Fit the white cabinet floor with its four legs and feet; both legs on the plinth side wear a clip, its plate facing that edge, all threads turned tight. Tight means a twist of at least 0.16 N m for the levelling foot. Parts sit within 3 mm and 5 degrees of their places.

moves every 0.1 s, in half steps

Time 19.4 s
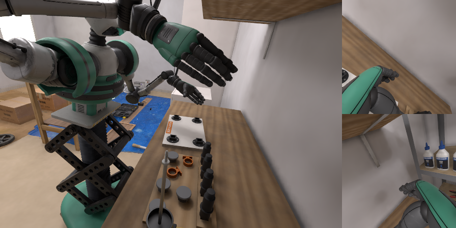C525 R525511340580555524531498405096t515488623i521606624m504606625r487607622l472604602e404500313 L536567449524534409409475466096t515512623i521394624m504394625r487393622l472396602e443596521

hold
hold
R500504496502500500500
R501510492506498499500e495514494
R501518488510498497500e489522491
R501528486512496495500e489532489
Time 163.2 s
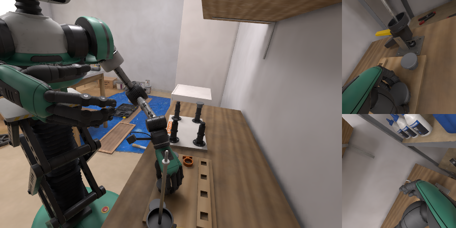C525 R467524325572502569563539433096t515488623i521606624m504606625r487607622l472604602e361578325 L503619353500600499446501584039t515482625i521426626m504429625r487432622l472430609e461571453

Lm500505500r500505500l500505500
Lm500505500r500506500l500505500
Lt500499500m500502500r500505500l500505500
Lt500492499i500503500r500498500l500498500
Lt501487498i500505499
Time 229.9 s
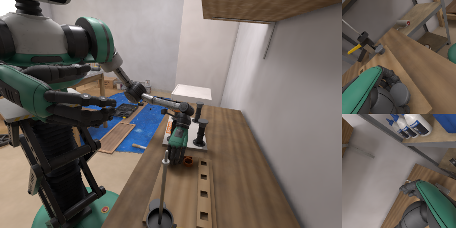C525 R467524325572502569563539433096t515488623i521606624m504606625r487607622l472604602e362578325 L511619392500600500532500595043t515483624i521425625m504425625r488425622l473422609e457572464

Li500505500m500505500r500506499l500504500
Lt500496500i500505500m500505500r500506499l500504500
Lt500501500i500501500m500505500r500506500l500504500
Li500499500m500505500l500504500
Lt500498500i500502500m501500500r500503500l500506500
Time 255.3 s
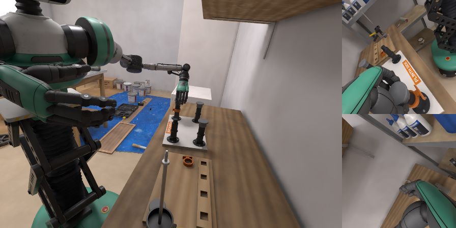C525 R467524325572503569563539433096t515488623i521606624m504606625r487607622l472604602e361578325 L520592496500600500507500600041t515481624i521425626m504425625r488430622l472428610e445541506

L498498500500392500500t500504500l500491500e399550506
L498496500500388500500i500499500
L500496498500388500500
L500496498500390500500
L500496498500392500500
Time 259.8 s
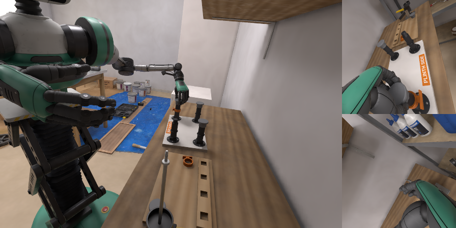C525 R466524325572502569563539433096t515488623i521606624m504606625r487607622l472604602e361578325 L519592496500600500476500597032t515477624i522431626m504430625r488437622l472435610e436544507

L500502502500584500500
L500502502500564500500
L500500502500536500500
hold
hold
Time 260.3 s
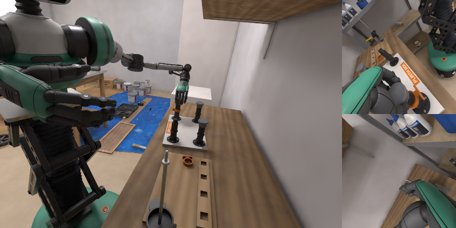C525 R467524325572502569563539433096t515488623i521606624m504606625r487607622l472604602e361578325 L520592496500600499523501597032t515477624i522431626m504430625r488437622l472435610e449538506

L500502500502500500500
Lt501489498i499509498m500504499
L500500500502498500500t500496500i500503500m500501500
L500502500500496500500t500501500i500499500m500499500r500499500l500499500
L500502500500494500500t500501500i500499500m500499500r500498500l500498500
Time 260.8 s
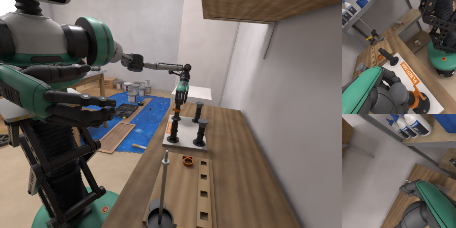C525 R466524325572502569563539433096t515488623i521606624m504606625r487607622l472604602e361578325 L519592496500600499522501598034t515479624i522430626m504430625r488437622l472435610e449538506

L500502500500490500500t500501500i500498500m500498500r500497500l500497500
L500500500500478500500t500502500i500498500m500497500r500497500l500497500
L500500500500464500500t500506500i500493500m500494500r500493500l500493500e467514507
L498500500500436502500m500494500r500488500l500489500
L498498498500410502500r500488500l500489500
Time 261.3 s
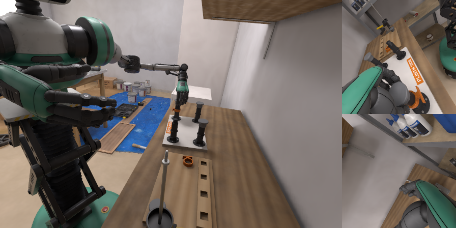C525 R467524325572503569563539433096t515488623i521606624m504606625r487607622l472604602e361578325 L520592496499600500493500600046t515484624i522423626m504423625r488428622l472426610e441542507

L498496500500396500500t500501500r500493500e403540504
L500496500502394500500
L500496500500394500500i499500499
L500496498500396500500
L500496498500398500500
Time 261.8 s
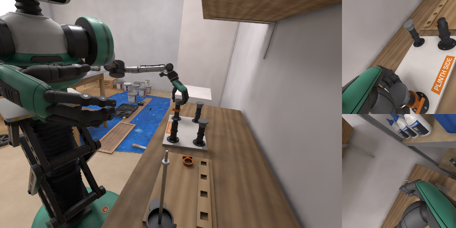C525 R466524325572502569563539433096t515488623i521606624m504606625r487607622l472604602e361578325 L519591496499600500414499551048t515485624i521422625m504422625r488422622l472419610e418550506

L500498498500400500500
L500500498500400500500
L502500498500400500500
L502500498500396500500
L502502498502394502500
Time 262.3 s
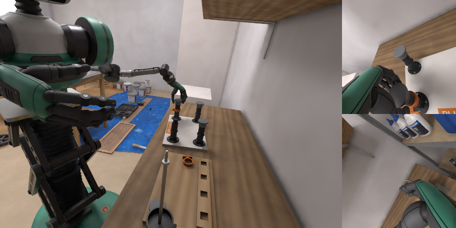C525 R466524325572502569563539433096t515488623i521606624m504606625r487607622l472604602e361578325 L520591495500600499407499463048t515485624i521422625m504422625r488422622l472419610e414557501

L502502500502392502500
L502500500502396502500
L500500500500414502500
L500500500500436502500
L498502500502464504500
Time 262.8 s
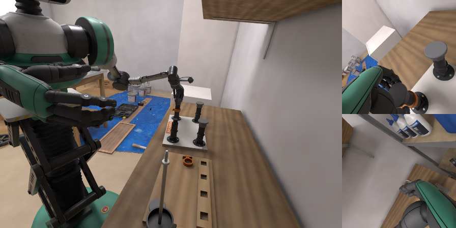C525 R467524325572503569563539433096t515488623i521606624m504606625r487607622l472604602e361578325 L520591495501600499464499407048t515485624i521422625m504422625r488422622l472419610e431565493

L498500500502486504500
L500500500500498502500
L500500500
Lt500497500i500502500m500503500r500503500l500501500
L498500500500502500500t500495500i500504500m500505500r500505500l500503500
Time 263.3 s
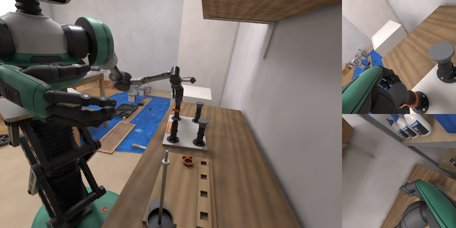C525 R467524325572502569563539433096t515488623i521606624m504606625r487607622l472604602e361578325 L520591495500600500470499405046t515484624i521423625m504423625r488423622l472420610e433565492

Li500504500m500505500r500505500
L500500500500502500500t500496500i500504500m500505500r500505500l500503500
L500500500500504500500t500497500i500504500m500505500r500505500l500503500
Lt500497500m500505500r500505500l500503500
L500500500500502500500t500502500i500504500m499500500r500505500l500504500
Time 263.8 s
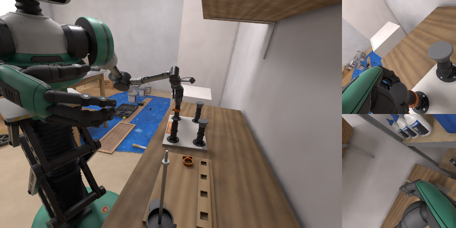C525 R467524325572502569563539433096t515488623i521606624m504606625r487607622l472604602e361578325 L520591495500600500468500405036t515480624i521428625m504430626r488431622l472425610e432565493

L500500498500502500500t500497499i500501500m500501499r500503500l500507500
L500500498500504500500t501489498i500503499m500502499r500501500
L500502500500508500500t501482497i500506499m500504499
L500502500500514500500i500507499m500505499
L500502500500528500500i500509498m500507498r500501500l500501500e475490516
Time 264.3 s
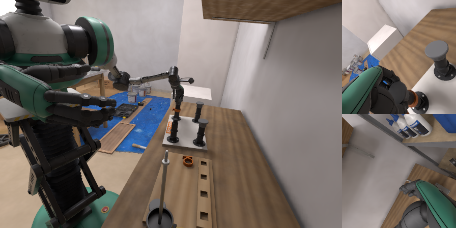C525 R466524325572502569563539433096t515488623i521606624m504606625r487607622l472604602e361578325 L520592495500600500459500409032t516475624i521427625m503429625r488433622l472431610e430565493

L500502500500546500500i500511498m501508498
L500504500498576500500
L498504500498600500500e425470532
L496504500500612500500
L498504500498614500500
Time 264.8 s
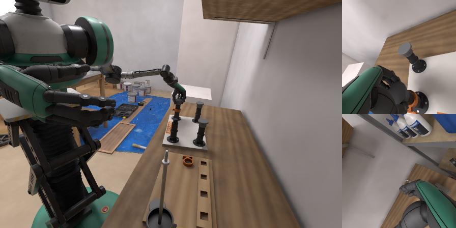C525 R466524325572502569563539433096t515488623i521606624m504606625r487607622l472604602e361578325 L520592495499600501406499466032t516476624i521428625m504430625r488434622l472432610e416558501

L500504502498612500500
L500504502498608498500
L500504502498606500500
L500504502498608500500
L500504500498610500500
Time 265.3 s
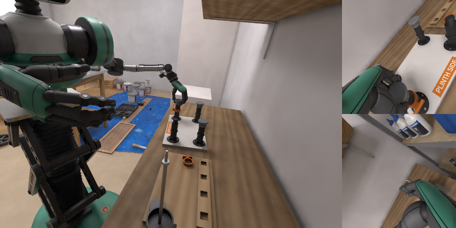C525 R466524325572502569563539433096t515488623i521606624m504606625r487607622l472604602e361578325 L519592496500600500420500559032t516476624i521428625m504430625r488434622l472432610e418547508

L500504500498612500500
L500504500500614500500
L500504502500612500500
L500502502500592500500
L500502502500568502500
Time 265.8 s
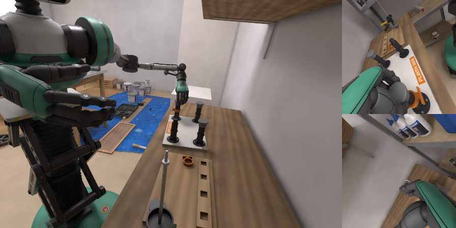C525 R467524325572503569563539433096t515488623i521606624m504606625r487607622l472604602e361578325 L520592496501600500499500600031t516476624i521429625m504430625r488434622l472432610e440540508

L500502502500538502500
hold
hold
hold
Lt499490498i499507499m500505499
L500502500502496502500t500497500i500502500m500502500
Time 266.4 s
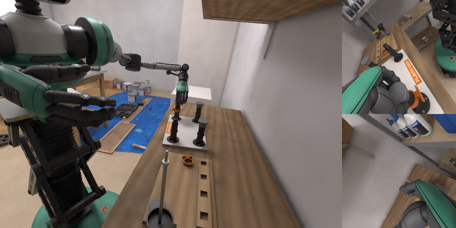C525 R466524325572502569563539433096t515488623i521606624m504606625r487607622l472604602e361578325 L519592496500600499510501600032t516476624i521428625m504430625r488434622l472432610e445538507

L500502500502492502500t500501500i500499500m500499500r500499500l500499500
L498502500500488500500t500501500i500499500m500499500r500498500l500498500
L498502502500478500500t500501500i500498500m500498500r500497500l500497500e477506506
L500502500500464500500t500502500i500498500m500498500r500497500l500497500
L500500498500438500500t500506500i500495500m500493500r500493500l500493500
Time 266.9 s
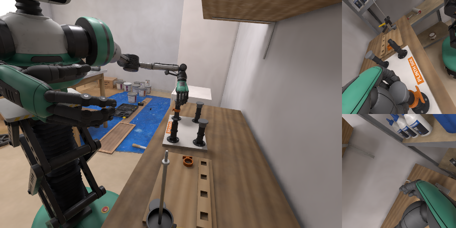C525 R467524325572503569563539433096t515488623i521606624m504606625r487607622l472604602e361578325 L519593496500600500492500600037t516478624i521426625m504428626r488431622l472429610e440540508

L498498498500412500500r500490500l500489500
L498496500500400502500l500492499e407528502
L498496500500398500500t499502500
L500496500500400500500e425528490
L500498500500402500500e440538479
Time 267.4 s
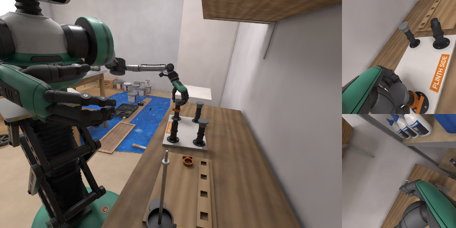C525 R466524325572502569563539433096t515488623i521606624m504606625r487607622l472604602e361578325 L519592496499600500419499559047t515484624i521422625m504422626r488421622l472419609e419548508

L502498498498406500500
L502498498500410500500
L500498498500410500500
L500500498500406500500e506540472
L500502500500400500500
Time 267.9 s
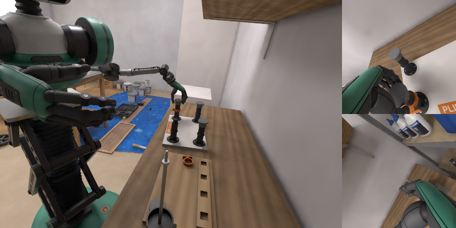C525 R466524325572502569563539433096t515488623i521606624m504606625r487607622l472604602e362578325 L519592495500600499402500478048t515484624i521422625m504422626r488421622l472419609e413556502

L502502500500398502500
L502500500500396502500e566526475
L502500500502400502500e578514482
L500500500502416502500
L500502500502436502500
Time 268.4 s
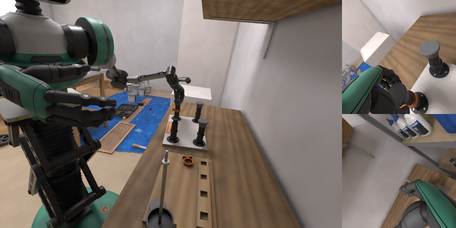C525 R467524325572503569563539433096t515488623i521606624m504606625r487607622l472604602e362578325 L520592495501600500455500411048t515484624i521422625m504422626r488421622l472419609e428563495

L500500500500464502500
hold
L498500500500498502500
L498500500
Lt500497500i500503500m500503499r500503500l501505500
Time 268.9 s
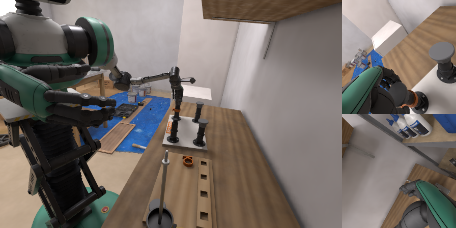C525 R466524325572502569563539433096t515488623i521606624m504606625r487607622l472604602e362578325 L520592495500600500470500405048t515484624i521422625m504422626r488421622l472419609e432565493

L500500500500502502500t500495500i500505500m500506499r500505500l501507500
Lm500505500r500505500l500507500
L500500500502502502500t500496500i500505500m500504500r500505500l500506500
Lt500497500i500505500m500504500r500505500l500506500
L500500500500504500500t500497500i500505500m500505500r500505500l500505500
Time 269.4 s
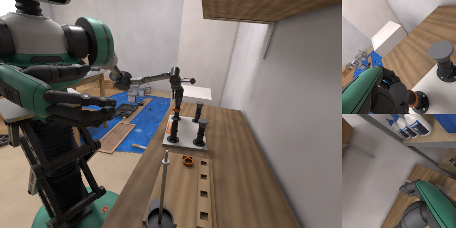C525 R467524325572502569563539433096t515488623i521606624m504606625r487607622l472604602e362578325 L520592495499600501469500405036t515479624i521428625m504428625r488429622l473429609e433564494

Lt500502500i500499500m500502500r500506500l500505500
L500500500500504500500t501492499i500503499r500503500l500500501
L500500500500504500500t501483497i499508498m500502499l500499500
L500502500500506500500t501480496i499510498m500504499e493494507
L498502500500512500500t501483496i499511498m500505498
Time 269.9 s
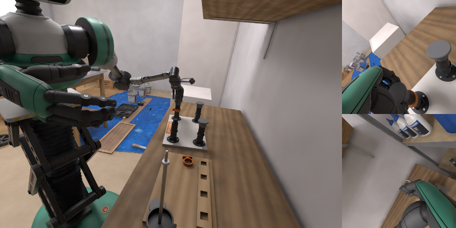C525 R467524325572502569563539433096t515488623i521606624m504606625r487607622l472604602e362578325 L520592495499600501465500406032t515476624i521429625m504429625r488434622l472432609e431564494

L498502500500528500500t501483496i500513497m501507498r500501500l500501500
L498504500498546500500i500514497m501508498
L500504500498562502500t501481495i500515497
L498502500498574502500r500501500e444476525
L498502500498580500500i499514497
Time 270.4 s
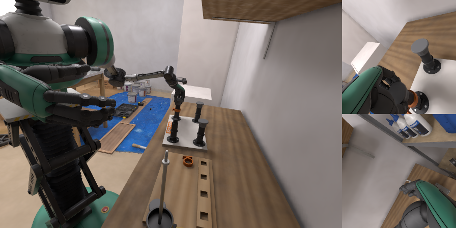C525 R466524325572502569563539433096t515488623i521606624m504606625r487607622l472604602e361578325 L520592495499600501428499431031t516475624i522429625m504429625r488435622l472433609e421560499

L498502500498582500500t500481495
L498502500498582500500
L498502500498580500500
L498502500498572500500
L498502500498564500500e498466522
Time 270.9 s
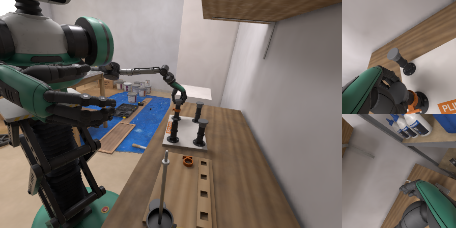C525 R466524325572502569563539433096t515488623i521606624m504606625r487607622l472604602e361578325 L519592495500600501400500495031t515475624i521429625m504429625r488435622l472433609e412552505

L500502500500556502500e507482513
L500502502500548502500e514506497
L498502500498544502500
L498504500498542500500
L498504502500542500500
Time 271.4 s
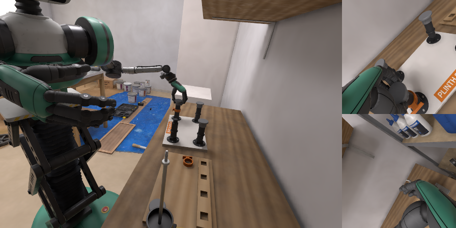C525 R467524325572502569563539433096t515488623i521606624m504606625r487607622l472604602e361578325 L519592495500600500408500539031t515475624i521429625m504429625r488435622l472433609e415551506

L500502502500542502500
L500502500500544502500
L500502500500544502500
L500504500500544502500
L500500500500500500500
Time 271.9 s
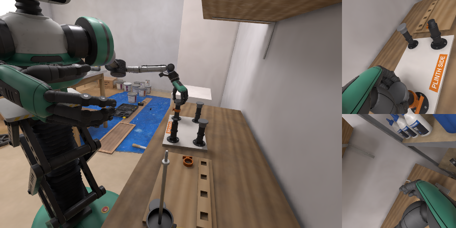C525 R466524325572502569563539433096t515488623i521606624m504606625r487607622l472604602e361578325 L519592495500600500430500571031t517475624i521429625m504430625r488435622l472433609e423549507

hold
hold
hold
hold
hold
L500500500500508500500t501477494i499516496m500509497
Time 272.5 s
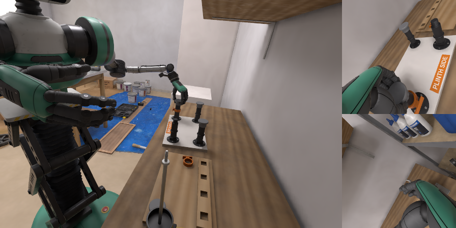C525 R467524325572502569563539433096t515488623i521606624m504606625r487607622l472604602e361578325 L519592495500600500425500566031t515475624i521429625m504429625r488435622l472433609e421549507

L500502500500516500500t501476493i499517496
L500502500500518500500
L500502500500520500500t499476493m501509497
L500500500500520500500
L500500498500520502500
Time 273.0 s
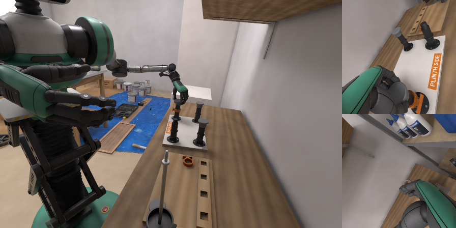C525 R466524325572502569563539433096t515488623i521606624m504606625r487607622l472604602e361578325 L519592496500600499437501577030t517475624i521429625m504430625r488435622l472433609e424549507

L500502498500516502500
L498500498500510500500
L498500500500508500500t496476492
L500500500500508500500
L500500500500508500500
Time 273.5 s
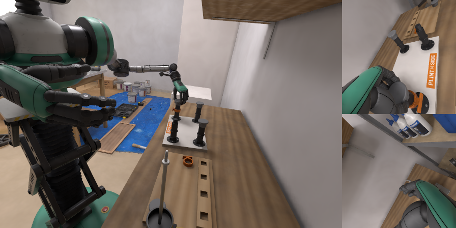C525 R466524325572502569563539433096t515488623i521606624m504606625r487607622l472604602e361578325 L519592496500600499443501582030t517475624i521429625m504430625r488435622l472433609e426548507

L500500498500508500500
L500500498502508502500t495477493
L500500498502508500500
L500500500500508500500
L500500500500508500500
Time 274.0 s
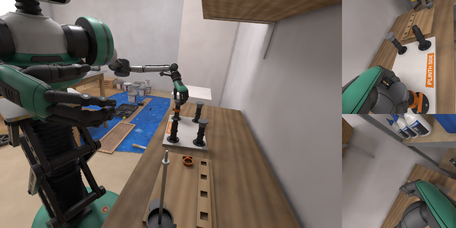C525 R466524325572502569563539433096t515488623i521606624m504606625r487607622l472604602e361578325 L519592496500600499447501585030t517475624i521429625m504430625r488435622l472433609e427548507

L500500500500510500500
L500500500500510502500
L500500500500508502500t494477493
L500500500500498498500
hold
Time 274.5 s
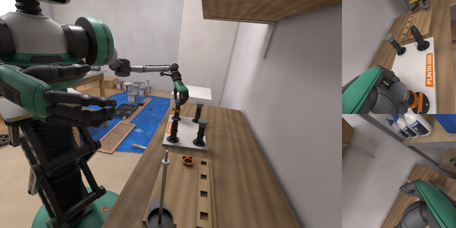C525 R467524325572502569563539433096t515488623i521606624m504606625r487607622l472604602e361578325 L519592496501600499449501586030t517475624i520429625m504430625r488435622l472433609e428548507

L500500500500500500500
hold
L500500498t493477492
L500502500500496500500t494469488i500522493m501511496
L498508502500480500500t495467487i500523493
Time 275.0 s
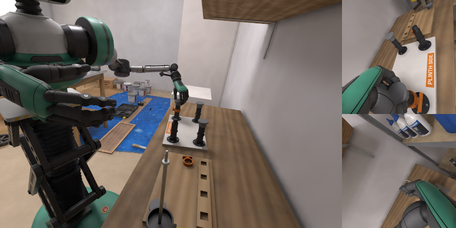C525 R467524325572502569563539433096t515488623i521606624m504606625r487607622l472604602e361578325 L519593496501600499446501584030t516474623i521429625m504430625r488435622l472433609e427548507

L496516504500474502500m501512496
L496522506500482502500
L498526506502492502500
Lt501469488i499522493m501514495
Lt507466487i499521494m500512497
hold
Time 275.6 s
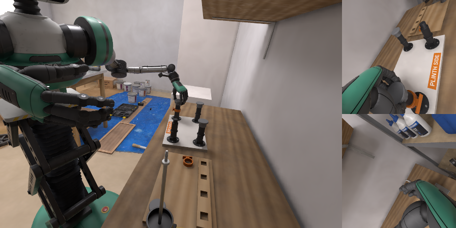C525 R466524325572502569563539433096t515488623i521606624m504606625r487607622l472604602e361578325 L519593496502600499436502577029t513474623i522430625m504429625r488435622l472433609e424550506

L498524506
hold
L496524506502498504500
L496524506
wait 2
L498518506t503479494i499513497m501507498
L498514506t500496500i500502500m500501500
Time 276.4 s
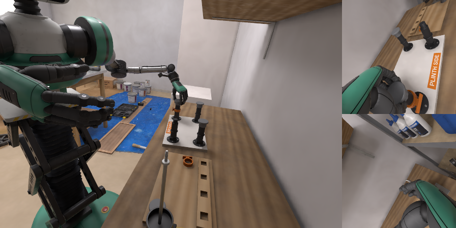C525 R466524325572502569563539433096t515488623i521606624m504606625r487607622l472604602e361578325 L519593496502600499436502577030t513474623i522430625m503428625r488435622l472433609e423550506

L498508506t500501500i500499500m500499500r500499500l500499500
L498504504t500501500i500499500m500499500r500498500l500498500
L500500502t500502500i500499500m500499500r500497500l500497500
Lt500502500i500498500m500498500r500497500l500497500
Lt501509500i499493500m500493500r500490500l500490500
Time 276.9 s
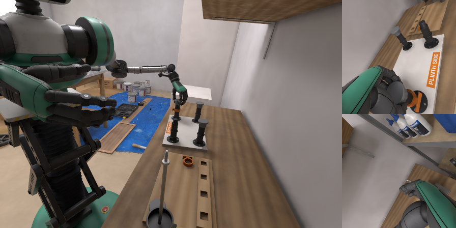C525 R467524325572502569563539433096t515488623i521606624m504606625r487607622l472604602e361578325 L518593497501600500435501576035t513476623i522427625m503425625r488432622l472430609e423550507

Lt501514501i499488500m500488500r500487500l501486500
Lt501512501i499491500m500492500r500487500
Lt501507501m501497500r500491500
Ll500497500
L498492500t501496500i500505500m500504500r500503500l499502500
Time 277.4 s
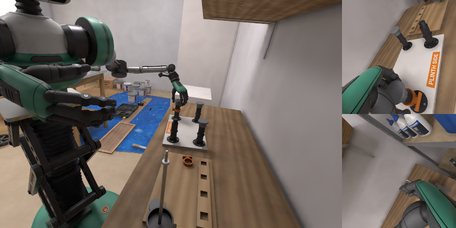C525 R467524325572502569563539433096t515488623i521606624m504606625r487607622l472604602e361578325 L518593497500600500435500576060t514491624i521416625m504416625r488416622l473415609e423549507

L498474500m500505500
L500450500i500501500m500501500
L500422500t501485498i499506499m500503499
L500402500t500497500i500502500m500501500e509472515
L498392500t500502500i500501500e513468515
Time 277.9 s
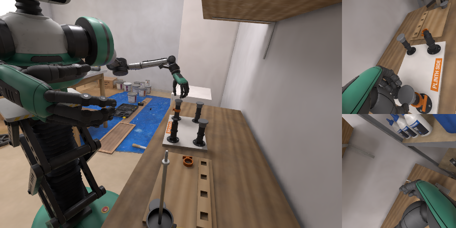C525 R467524325572502569563539433096t515488623i521606624m504606625r487607622l472604602e361578325 L518578497501600500435501576042t516479623i521423625m504421625r488420622l472418609e424546509

L498388500e519468514
L500394500i500499500e523472510
L500410500e523476508
L500434500e520480506
L500460500
